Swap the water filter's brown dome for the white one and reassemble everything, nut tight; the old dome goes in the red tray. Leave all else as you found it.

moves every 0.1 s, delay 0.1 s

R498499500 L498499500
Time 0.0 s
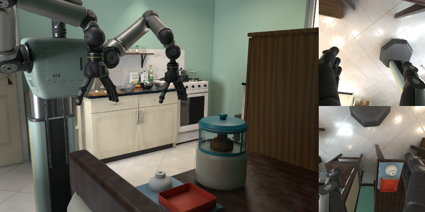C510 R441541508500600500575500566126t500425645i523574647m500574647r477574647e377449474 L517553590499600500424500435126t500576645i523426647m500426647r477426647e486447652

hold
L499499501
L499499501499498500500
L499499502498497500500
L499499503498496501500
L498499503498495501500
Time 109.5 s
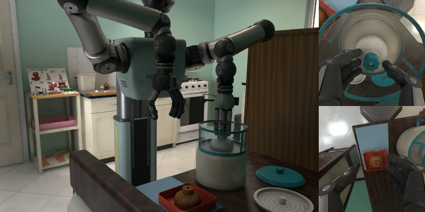C510 R507549479500600500585500553060t500460645i523540646m500538647r477540646e436454465 L564570509500600500531500595043t500531645i523472647m500471647r477472647e613472557

L499499501500501500500t500495500i500505500m500505500r500505500
Lt500492500i500508500m500508500r500508500
L500499501500501500500t500489500m500510500r500505500
Lt500495500i500505500m500505500r500505500
L500499502500503500500t500501500i500505500m500499500r500505500
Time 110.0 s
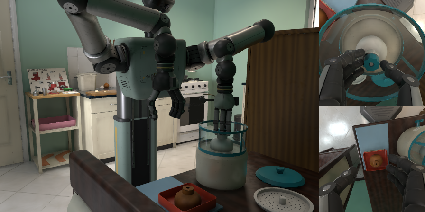C510 R507549479500600500585500553060t500460645i523540646m500538647r477540646e436454465 L564570509500600500532500595030t500525645i523478647m500477647r477478647e612471557

L499500501500512500500t500495498i500502499m500504498r500502499
L499500501500523500500t500484495i500506498m500510497r500506498
L499499501500537500500t500476490i500510496m500515496r500510496e497495499
L499499501500547500500t500475489i500510496m500516495r500510496
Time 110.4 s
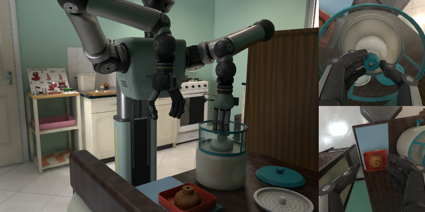C510 R507549479500600500585500553060t500460645i523540646m500538647r477540646e436454465 L564570509500600501549500587029t500523644i523483646m500476647r477482646e612471557

L498499501500552500500t500476489i500508497m500520494r500508497e497492500
L498499501500553500500i500505499m500522493
L497499501500553500500m500523493r500502500
L497499502500553500500t500478490i500503499e495492499
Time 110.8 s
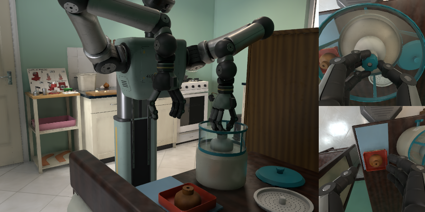C510 R507549479500600500585500553060t500460645i523540646m500538647r477540646e436454465 L564570508500600500595500530027t500519644i523489643m500475647r477493642e611468557

L498499503500553499500m500522493
L498499504501553499500t500480491i500502499r500499500
L498499504501554499500t500480492i500502500m500521494r500499501e494492498
L499499505500553499500t500481492i500501500e494491499
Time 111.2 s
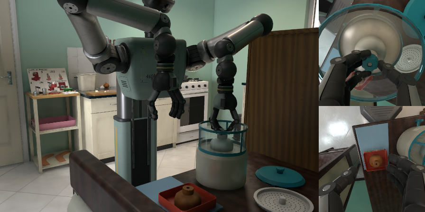C510 R506549479500600500585500553060t500460645i523540646m500538647r477540646e436454465 L564570508500600500588500452027t500519644i523489644m500475647r477493642e610465557

L500499505500553499500r500499501e495492499
L501499505501553499500m500520494e496493499
L502499505501553499500t500482492m500519494r500499500e496493500
L502499505500553500500t500482493i500499500e495492501
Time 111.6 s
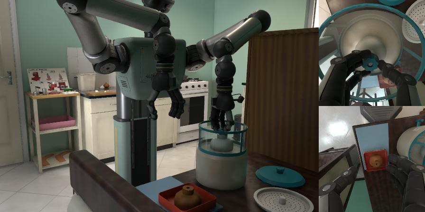C510 R506549479500600500585500553060t500460645i523540646m500538647r477540646e436454465 L563570508500600500527500404027t500520644i523489644m500475647r477492643e607461557

L503499505500553500500t500483493m500518495r500498500e495492501
L504499504500553499500e495492500
L504499504500552499500e495492500
L505499503500551499500e495493500
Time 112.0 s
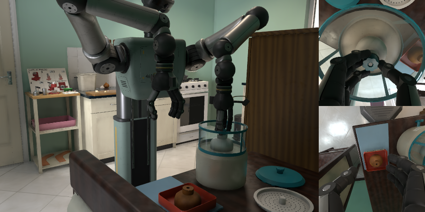C510 R506549479500600500585500553060t500460645i523540646m500538647r477540646e436454465 L562570508499600500449500414027t500521645i523489644m500476647r477490643e605458557

L505499502500542499500t500480492i500501500r500501500e496494501
L505499502500533499500e496495501
L505499501500528500500e497496501
L505499501500527500500e499497501
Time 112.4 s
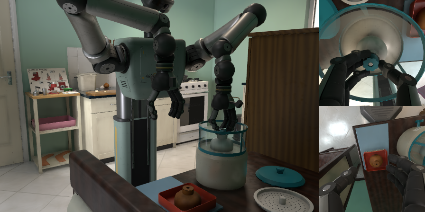C510 R506549479500600500585500553060t500460645i523540646m500538647r477540646e436454465 L562570509500600501407500462027t500521645i523489644m500476647r477490643e603455556

L505499500499527499500e504504500
L504499499499526499500e506507500
L504499501500516500500t500482493i500502499m500516495r500499500
hold
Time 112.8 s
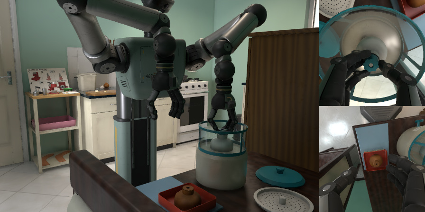C510 R506549479500600500585500553060t500460645i523540646m500538647r477540646e436454465 L562570508500600500400500502026t500521645i523489644m500477647r477491643e603456556

Lt500483493m500515495
Li500499500
L504499502500501499500t500484494r500499501
L504499502500504499500
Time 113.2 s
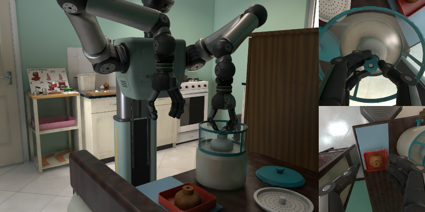C510 R506549479500600500585500553060t500460645i523540646m500538647r477540646e436454465 L562570508500600500400500507026t500521645i523490644m500477647r477491643e604456557

L504499502500508500500
L504499502500513500500
L504499502500517500500
L504499502500518499500
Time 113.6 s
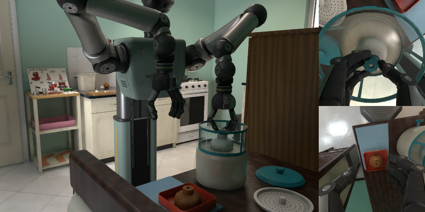C510 R506549479500600500585500553060t500460645i523540646m500538647r477540646e436454465 L563570508500600501402499521026t500521645i523489644m500477647r477491643e603456557

L504499502499517499500
L504499502499511500500
hold
hold
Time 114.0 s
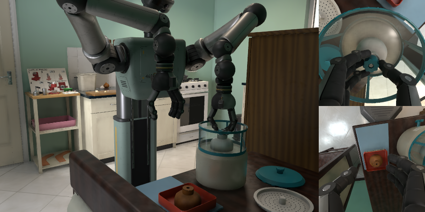C510 R506549479500600500585500553060t500460645i523540646m500538647r477540646e436454465 L562570508499600500408500540026t500521645i523489644m500477647r477490644e603455557

hold
Lt500488496m500511497
Lt500496499m500504499
Lt500501500m500499500
Li500499500r500499500
Lt500500499i500498500m500499500r500498500
Li500498500m500498500r500498500
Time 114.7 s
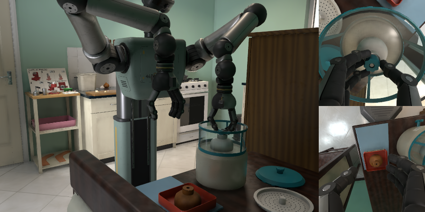C510 R506549479500600500585500553060t500460645i523540646m500538647r477540646e436454465 L563570508499600500408500540030t500524645i523489644m500476647r477490644e603455557

Lt500501499i500496500m500496500r500496500
Lt500504499i500490501m500494499r500490501
Lt500509499i500485502m500492499r500484502
Lt500513499i500483502m500490499r500482502
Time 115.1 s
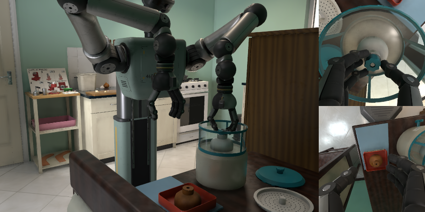C510 R506549479500600500585500553060t500460645i523540646m500538647r477540646e436454465 L563570509500600500409500540036t500527645i523484644m500473647r477485644e603455557

Lt500511500i500485502m500491500r500485502
Lt500505500m500495500r500490501
Lm500499500
Lm500501500
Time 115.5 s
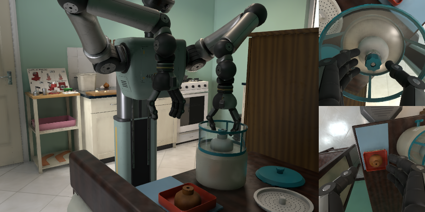C510 R507549479500600500585500553060t500460645i523540646m500538647r477540646e436454465 L564570509500600500408500540057t500538644i523466647m500463646r477467647e603455557

hold
Li500499500
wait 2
L499487501
L500475500
L502468498
